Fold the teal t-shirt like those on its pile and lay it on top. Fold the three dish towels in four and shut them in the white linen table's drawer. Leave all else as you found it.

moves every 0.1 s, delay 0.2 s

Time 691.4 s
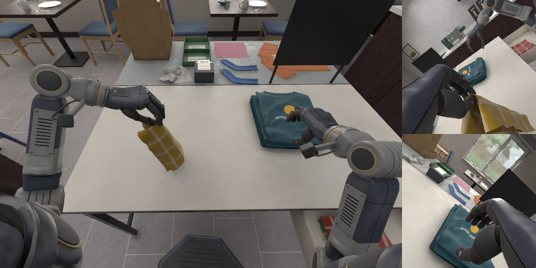C553 R573602333496591540492459591052t515513624i521580626m504580625r487581622l473583609e583629242 L467591330541591506410541487000t516456623i521442626m504442625r488448622l473446609e404608274 E505552

B457448495
B457449494
B459451495
B462454495
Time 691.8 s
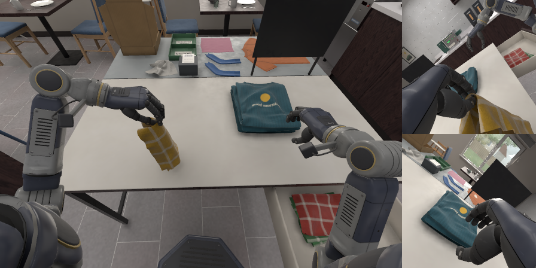C553 R572603334496591540492460591052t515513624i521580626m504580625r487581622l473583609e580629245 L467591330541591506410541487000t516456623i521442626m504442625r488448622l473446609e401608277 E505552

B465458496
B468462496
B473467497
B479474497
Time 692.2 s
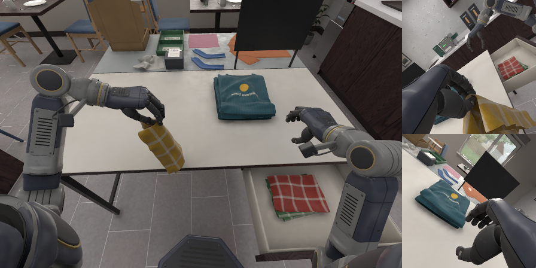C553 R572603334496591540492459591052t515513624i521580626m504580625r487581622l473583609e580629245 L467591331540591506410541487000t516456623i521442626m504442625r488448622l473446609e401608277 E505552

B484481498
B490488499
hold
B499494499
